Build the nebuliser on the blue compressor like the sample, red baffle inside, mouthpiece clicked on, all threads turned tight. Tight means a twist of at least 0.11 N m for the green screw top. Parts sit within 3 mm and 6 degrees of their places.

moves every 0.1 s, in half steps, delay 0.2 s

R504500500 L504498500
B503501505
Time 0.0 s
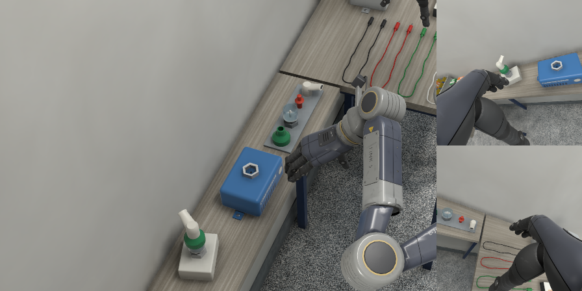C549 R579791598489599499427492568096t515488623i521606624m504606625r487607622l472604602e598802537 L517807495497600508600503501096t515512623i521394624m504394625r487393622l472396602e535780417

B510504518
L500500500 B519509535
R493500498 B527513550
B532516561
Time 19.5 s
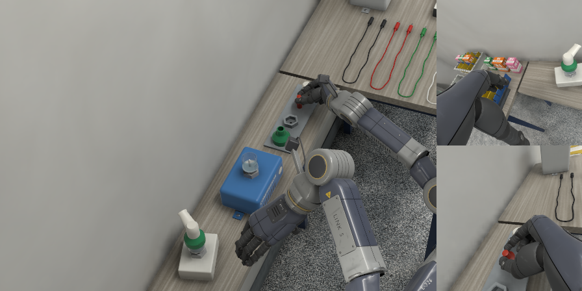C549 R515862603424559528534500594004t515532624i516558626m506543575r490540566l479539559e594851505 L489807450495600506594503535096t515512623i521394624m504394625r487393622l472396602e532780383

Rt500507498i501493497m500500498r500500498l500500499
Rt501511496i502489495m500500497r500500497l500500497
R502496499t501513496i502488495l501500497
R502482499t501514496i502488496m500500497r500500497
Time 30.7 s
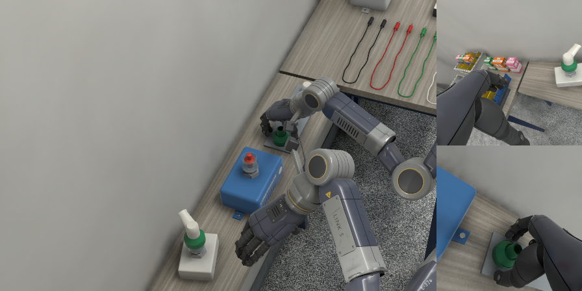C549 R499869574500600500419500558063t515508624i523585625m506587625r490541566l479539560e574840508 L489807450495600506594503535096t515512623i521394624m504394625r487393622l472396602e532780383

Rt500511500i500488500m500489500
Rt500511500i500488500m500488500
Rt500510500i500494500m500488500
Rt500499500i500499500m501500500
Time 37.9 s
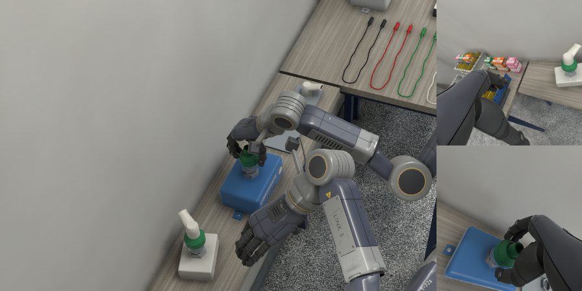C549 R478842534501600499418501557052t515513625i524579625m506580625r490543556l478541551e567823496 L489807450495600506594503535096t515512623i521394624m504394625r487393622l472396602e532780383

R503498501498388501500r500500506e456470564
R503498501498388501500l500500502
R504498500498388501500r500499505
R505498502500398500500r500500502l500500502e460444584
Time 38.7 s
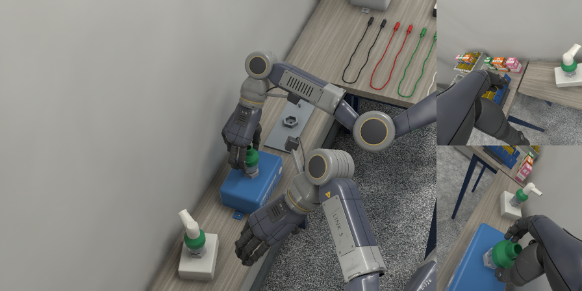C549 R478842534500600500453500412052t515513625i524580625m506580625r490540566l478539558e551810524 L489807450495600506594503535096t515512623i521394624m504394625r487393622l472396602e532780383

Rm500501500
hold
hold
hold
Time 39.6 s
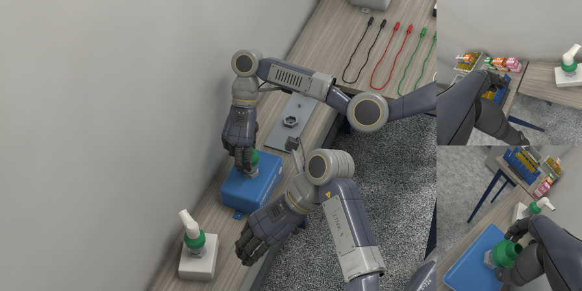C549 R479842535501600500472500404052t515513625i524580625m506581625r490540566l479539559e549805530 L489807450495600506594503535096t515512623i521394624m504394625r487393622l472396602e532780383

Rt500508500i500492500m500493500
R503500501500508500500t500502500i499499500m500499500
R503500501500538500500t501507499i499497500m500497500r500500499l500500499
R504498500500566500500t501513498i499495499m500495499r500500497l500500498
R506498500500584500500t501517497i499492499m500492498l501500497e527552421
R504498499500596500500t501514498i499492499r500500497
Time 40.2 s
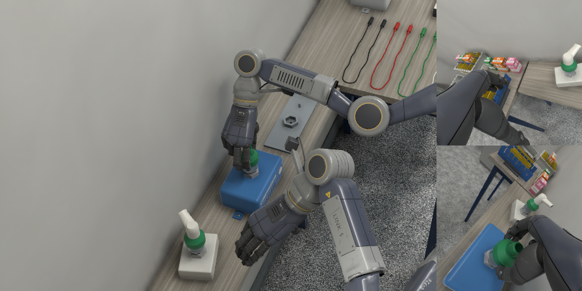C549 R478842535501600500460500408046t515517625i524578625m506578625r490540566l479539559e550808527 L489807450495600506594503535096t515512623i521394624m504394625r487393622l472396602e532780383

R504500499500606500500t502515497i499490498m500492498r500500497l501501497
R503500501500610500500i499491499r500500497e545540424
R503498501502610499500r500500497l500500498
R503498501502610499500m500493499r500500497l500500498
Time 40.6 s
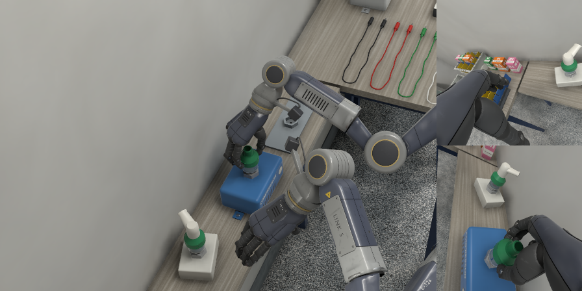C549 R479842534501600499410500456042t514519624i523576625m506576625r490540562l480539556e558820510 L489807450495600506594503535096t515512623i521394624m504394625r487393622l472396602e532780383

R503498501502610499500
R503498501502608499500
R502498499502606499500r500501498l500501498e493474481
R502500499501608497500
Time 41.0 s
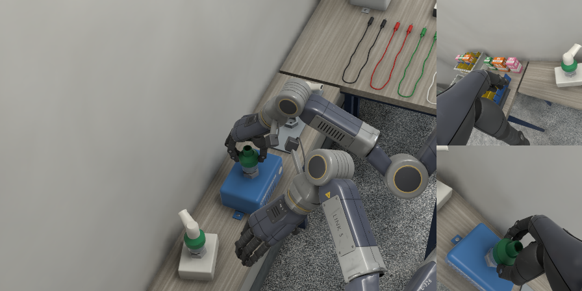C549 R479842535500600499407501536042t515520624i524577625m506576625r491540559l479540553e566824498 L489807450495600506594503535096t515512623i521394624m504394625r487393622l472396602e532780383

R502498499502596499500
R503496501502556499500r499501499l500501499
hold
hold
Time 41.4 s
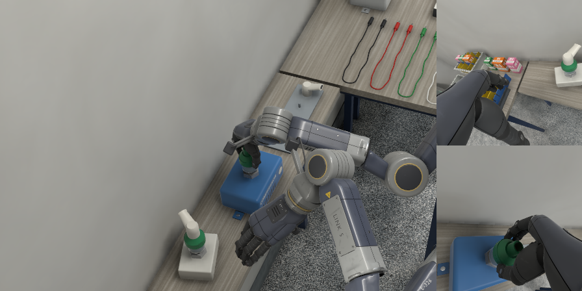C549 R479842535500600499458500591042t515520624i524577626m506576625r491541557l479541551e563818496 L489807450495600506594503535096t515512623i521394624m504394625r487393622l472396602e532780383

R504498500500500500500r500502499
R503498501
hold
Rt501510499i499494499m500495499
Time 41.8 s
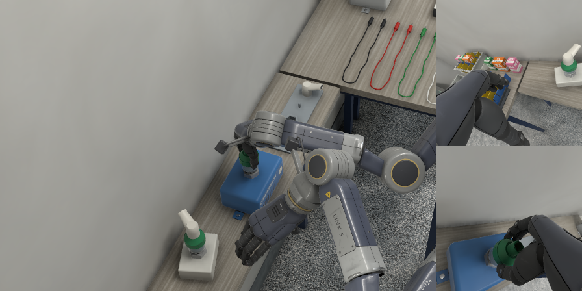C549 R479842535500600500465500594042t515520624i524577626m506576625r490542557l478541551e562816497 L489807450495600506594503535096t515512623i521394624m504394625r487393622l472396602e532780383

R503498501500502500500t500502500i500499500m500499500r500499500
R504498500499504498500t500499500i500501500m500501500
R504500500497500499500t500498500i500503500m500503500
R503500501498484501500t500497500i500504500m500504500
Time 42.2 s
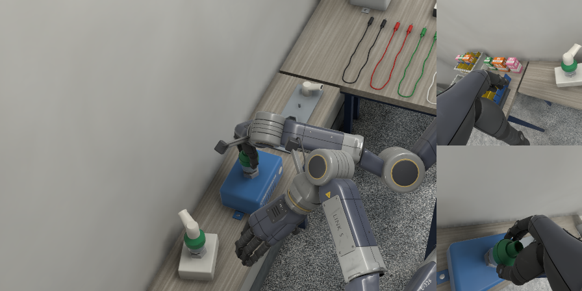C549 R479842535500600500466500594043t515519624i524577625m506576625r490543556l478541551e562816497 L489807450495600506594503535096t515512623i521394624m504394625r487393622l472396602e532780383

R502500499500446500500
R504498500500412500500i500501500m500501500e529536486
R505498502500396500500t500498500r500500503l500499503
R503498503501394502500r500499504
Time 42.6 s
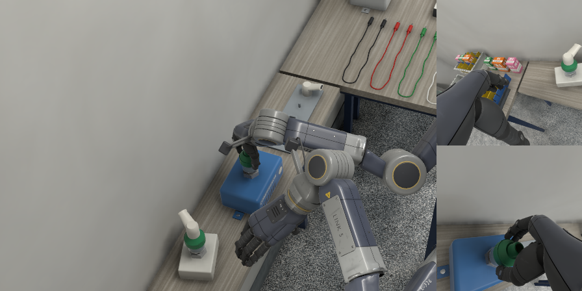C549 R478842534501600499450501587050t515516624i524581626m506580625r490542556l478541551e564819496 L489807450495600506594503535096t515512623i521394624m504394625r487393622l472396602e532780383

R503500503501392502500r500498508l500498506
R501500504500390500500l500499503
R501500504500388500500e461478554
R503498501498386501500r500500502l501500502
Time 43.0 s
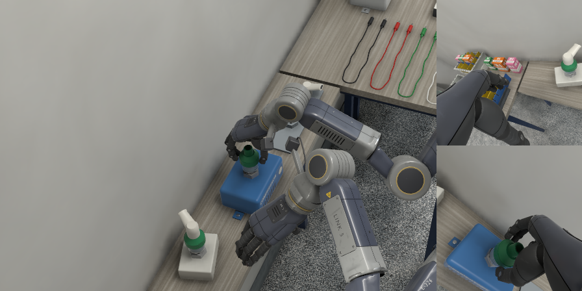C549 R479842534501600500403501526051t515514624i524581626m506580625r490541560l478540554e566824498 L489807450495600506594503535096t515512623i521394624m504394625r487393622l472396602e532780383

R504498499498388501500r500500502
R504498500498390501500e454450587
R505498502498402501500t500499500l500500502
R504498500500414500500
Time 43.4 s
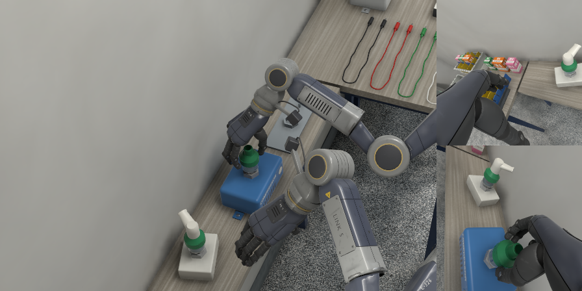C549 R478842534500600500416500446051t515514624i524581626m506580625r490540565l479539557e557818511 L489807450495600506594503535096t515512623i521394624m504394625r487393622l472396602e532780383

R504498500500428500500
R505498502500460500500
R505498502500488500500
hold
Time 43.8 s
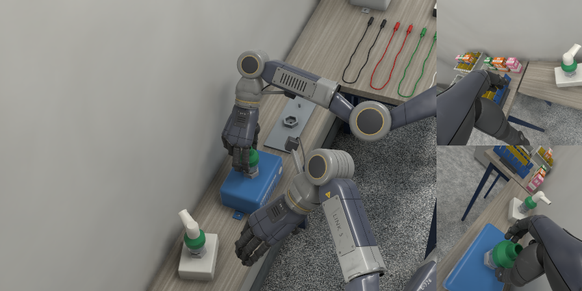C549 R478842534500600500467500406052t515513624i524581626m506580625r490540566l479539559e550807528 L489807450495600506594503535096t515512623i521394624m504394625r487393622l472396602e532780383

hold
R503500501498502501500t500505500i500495500m500495500
R503500501500510500500t500507500i500492500m500492500
R503498501500538500500t501506500i500498500m500498500r500500499
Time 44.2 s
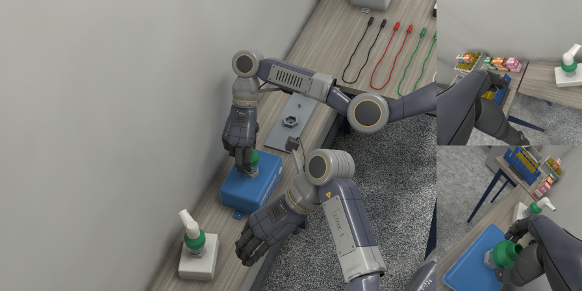C549 R479842535500600500472500404052t515513624i524581626m506580625r490540566l479539559e550805530 L489807450495600506594503535096t515512623i521394624m504394625r487393622l472396602e532780383

R504498500500566500500t501511499i499496500m500496499r500500497l500500498e518546435
R504500500500584500500t502516497i499495499m500494498l501500497
R504500499500596500500i499493499r500500497
R504500499500606500500t501516497i499491498m500491498r500500497l501501498e541544417
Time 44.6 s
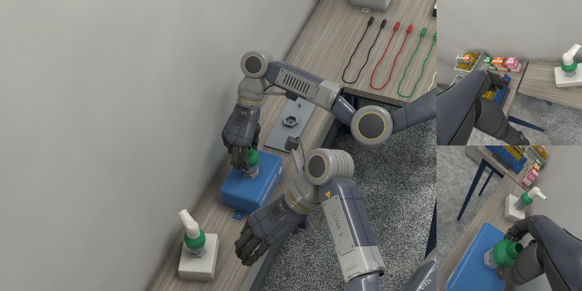C549 R478842535500600500454500411045t514517625i524576626m506577626r490540566l479539559e552811522 L489807450495600506594503535096t515512623i521394624m504394625r487393622l472396602e532780383

R502498499500610500500r500500497l500500498
R503498501502610499500r500500497l500500498
R503498501502610499500t502516497r500500497l500500498
R503498501500610500500e526502456
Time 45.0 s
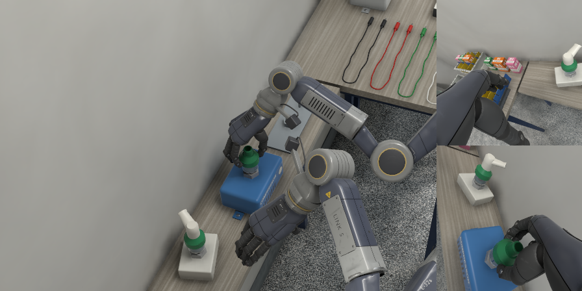C549 R479842535500600499403500475042t514519624i524576625m506576625r490540561l479540556e561821505 L489807450495600506594503535096t515512623i521394624m504394625r487393622l472396602e532780383

R502500499500608500500r500501498l500501498
R502500499502606499500
R502498499501608497500
R502498499502598499500r499501498l500501498
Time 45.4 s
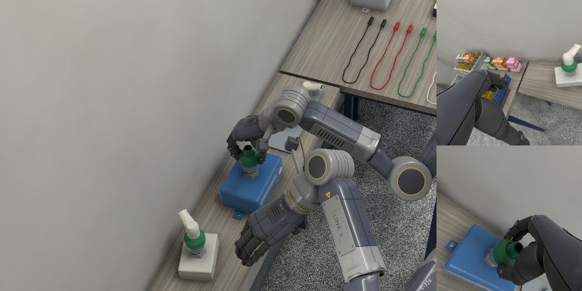C549 R479842535500600498416501554042t514519624i524576625m506576625r491540559l479540553e567823495 L489807450495600506594503535096t515512623i521394624m504394625r487393622l472396602e532780383

R503496501502556499500
R503496501502518499500
Rr500502499
hold
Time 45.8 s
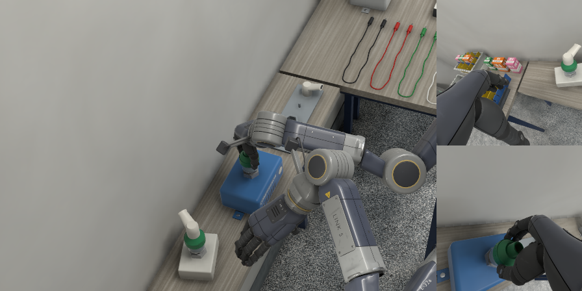C549 R479843535500600500463500593042t514519624i524576625m506576625r490541557l478541552e563816496 L488807450495600506594503535096t515512623i521394624m504394625r487393622l472396602e532780383

hold
hold
hold
R502498499
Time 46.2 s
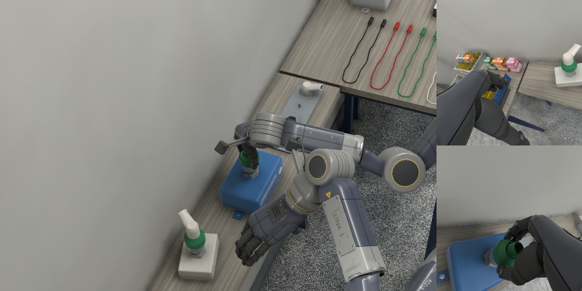C549 R479842535500600500466500594042t514519624i524576625m506576625r490543556l478542551e562816497 L489807450495600506594503535096t515512623i521394624m504394625r487393622l472396602e532780383

hold
hold
R504498500497502499500t503514497i499492499
Rt501507499i500497499m500496499
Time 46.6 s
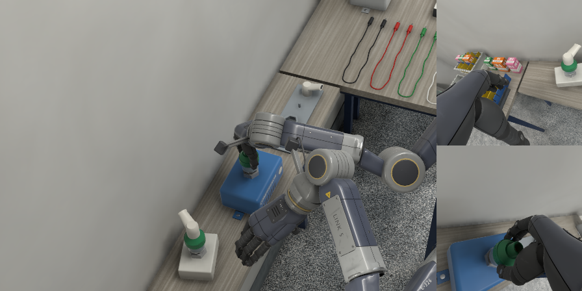C549 R478842534500600500466500594042t514519624i524576625m506576625r490543556l478542551e562816497 L489807450495600506594503535096t515512623i521394624m504394625r487393622l472396602e532780383

Rt500499500i500501500m500501500
R502498499500492500500t499498500i500502500m500502500
R502500499500454500500t499497500i500503500m500503500
R504500500500414500500t500497500i500503500m500503500e529538482
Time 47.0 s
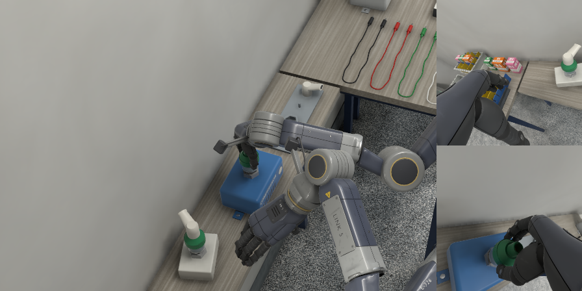C549 R479842535501600499466501594043t515518624i524576625m506576625r490543556l478542551e562815497 L489807450495600506594503535096t515512623i521394624m504394625r487393622l472396602e532780383

R505498502499398503500m500503500
R504498505501396502500t500497500i500501500m500501500r500500501l500500501
R504498505501394502500t500498500r500499502
R503500503500394500500r500498504l500499503
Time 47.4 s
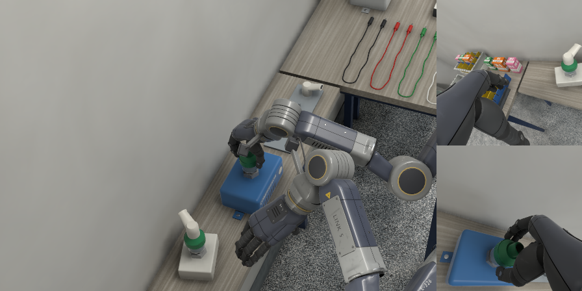C549 R479842534501600499424501564050t514515624i524580625m506580625r490543556l478542551e567822494 L489807450495600506594503535096t515512623i521394624m504394625r487393622l472396602e532780383

R503500501500392500500t501500500r500497504l501497504e464482551
R502498499500388500500r500499506l501498505
R503498501498388501500l500499503
R503498501498388501500r500500504l500500502e451450588
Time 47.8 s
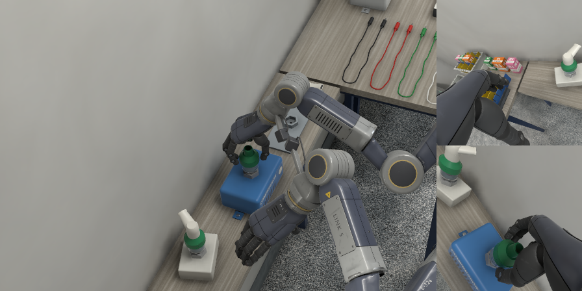C549 R479842534501600500400501491052t514513624i524580625m506580625r490541559l478540553e563822502 L489807450495600506594503535096t515512623i521394624m504394625r487393622l472396602e532780383

R504498500498398501500l500500502
R504498500500412500500r500500502
R505500502500422500500l501500502
R505498502500450500500r500500501
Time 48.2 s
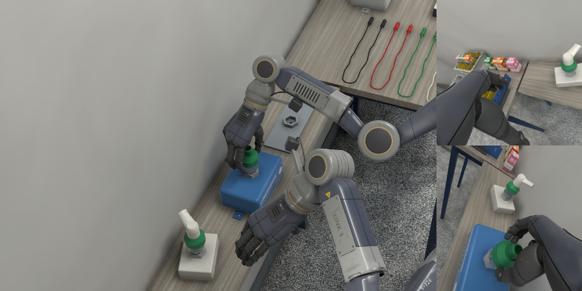C549 R478842534500600500438500422052t515513624i524580625m506580625r490540564l478539557e553813518 L489807450495600506594503535096t515512623i521394624m504394625r487393622l472396602e532780383

R505498502498480501500
Rl500500501
hold
hold
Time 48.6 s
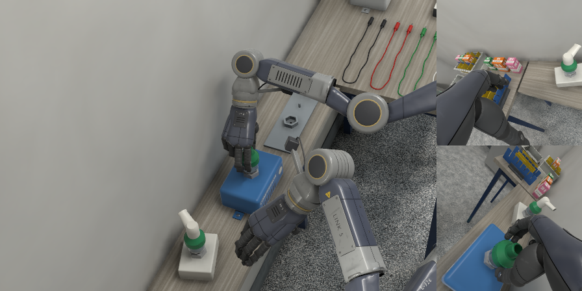C549 R478842534500600500472500404052t515513624i524580625m506580625r490540566l479539559e550805530 L489807450495600506594503535096t515512623i521394624m504394625r487393622l472396602e532780383

hold
hold
R505500502
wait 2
R503498501500502500500t500503500i500498500m500498500
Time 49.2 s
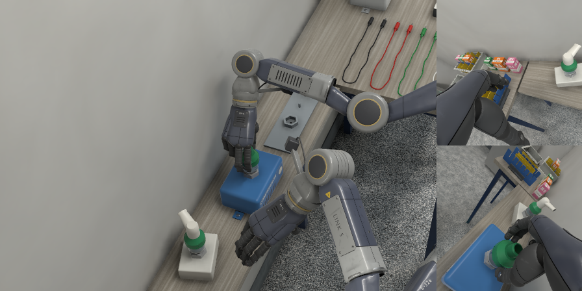C549 R479842535500600499472499404052t515513624i524580625m506580625r490540566l479539560e550805530 L489807450495600506594503535096t515512623i521394624m504394625r487393622l472396602e532780383

R503498501500510500500t500511500i500489500m500489500
R504498500500538500500t500504500i500498500m500498500
R504500500500566500500t500508499i499497500m500497499r500500498l500500498e518544431
R504500499502584499500t501514497i499496499m500496498r500500497l501500497
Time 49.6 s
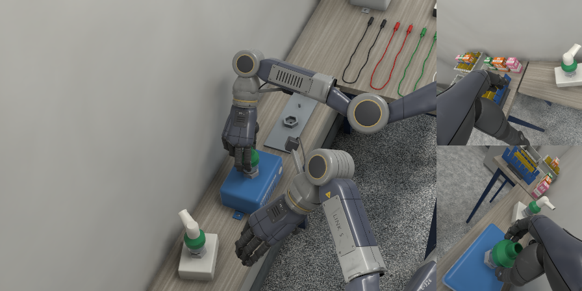C549 R478842535500600499469499405046t515516624i524577625m506577625r490540566l479539560e550806529 L489807450495600506594503535096t515512623i521394624m504394625r487393622l472396602e532780383

R504500499502596499500t502516497i499493499m500494498
R502498499500604500500t502516497i499491498m500492498r500500497l501501497
R503498501500608500500i499491499r500500497e544536425
R503498501500608500500l500500498
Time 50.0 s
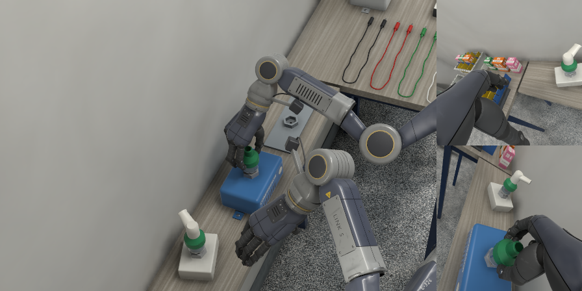C549 R479842535500600500427500431043t514519624i524576625m506576625r490540564l479539558e556816513 L489807450495600506594503535096t515512623i521394624m504394625r487393622l472396602e532780383

R503498501500608500500m500492498r500500497l500500498
R502500499502606499500
R502500499502606499500r500501497l500501498
R502500499502608499500e497478482
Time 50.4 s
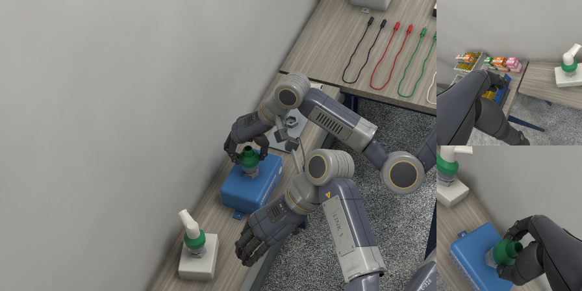C549 R479843535500600499401501515042t514519624i524576625m506576625r490540560l479540555e565823499 L489807450495600506594503535096t515512623i521394624m504394625r487393622l472396602e532780383

R502498499501608497500
R502498499502598499500t503515498r499501498l500501498
R503498501502578499500
R503498501500552500500
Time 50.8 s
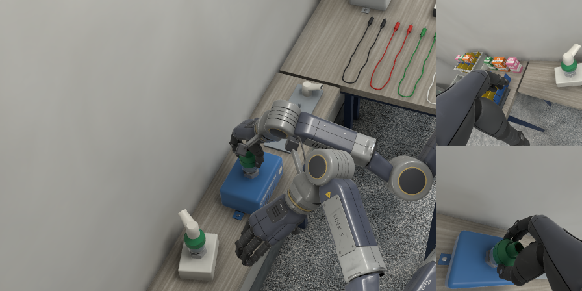C549 R479843535500600499441501581042t513519624i524576625m506576625r491541558l479540553e565819494 L489807450495600506594503535096t515512623i521394624m504394625r487393622l472396602e532780383

R504498500500526500500t506515497r500502499
hold
Rt509516497
hold
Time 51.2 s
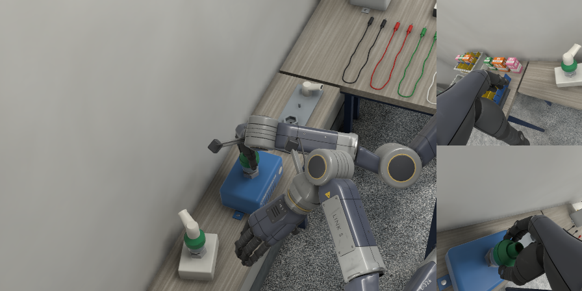C549 R478843535500600500478500598042t511519624i525575625m507576625r490542556l478541551e560813498 L488807450495600506594503535096t515512623i521394624m504394625r487393622l472396602e532780383

Rt505509499i499496499m499495499
Rt500501500i500499500m500499500
R504496500t499499500i500501500m500501500
Rt500497500i500503500m500503500
Rt500496500i499504500m500504500
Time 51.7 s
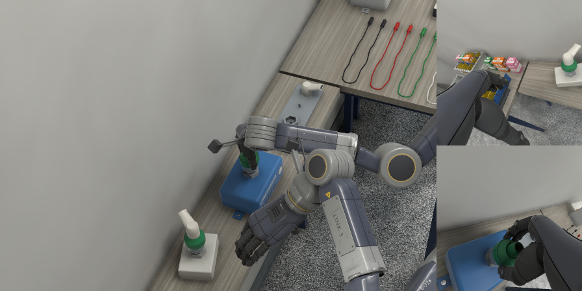C549 R478843535500600500478500598042t512519624i525575625m507576625r490543556l478541551e560813498 L489807450495600506594503535096t515512623i521394624m504394625r487393622l472396602e532780383

Rt501492500i499507500m500507500r500499502l500499501
Rt502493500i499506500r500498504l500499503
Rt503495500m500503500r500497505l501497504
Rt503498500r500499506l501499505
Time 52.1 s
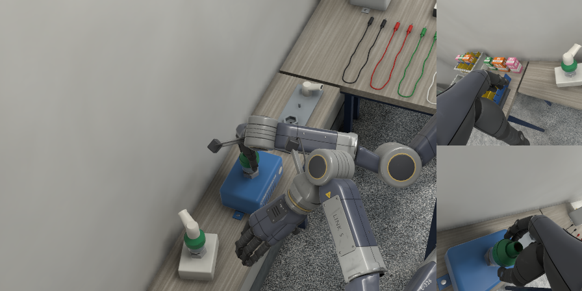C549 R479842534500600500479500598049t511515624i525579625m507580625r490543556l478541551e560813498 L489807450495600506594503535096t515512623i521394624m504394625r487393622l472396602e532780383

Rr500499504
Rl500500503
Rr500500502
R503486503r500500502l500500502
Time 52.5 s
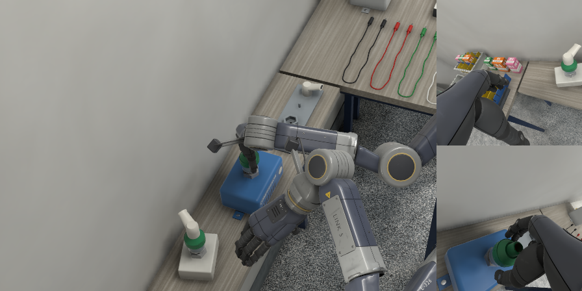C549 R479843534500600500479500598060t514509624i524584625m507584625r490540562l479539556e560813498 L489807450495600506594503535096t515512623i521394624m504394625r487393622l472396602e532780383

R503464503r500500502
R505444507498502501500r500500502l501500502
R512434515498504501500e489466500
R523440536501508502500e494476500
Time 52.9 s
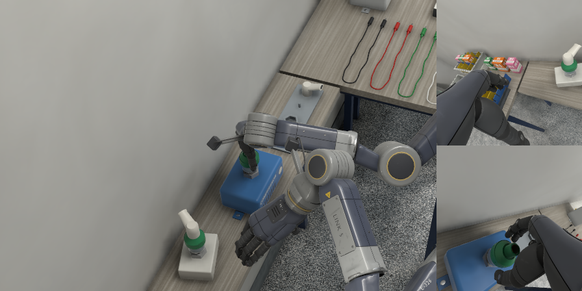C549 R479839535500600500479500598060t514509624i524584625m507584625r490540565l478539559e560811498 L489807450495600506594503535096t515512623i521394624m504394625r487393622l472396602e532780383

R540466564501512504500
R553492587500514504500
R559508595500516504500
R559512595500516504500
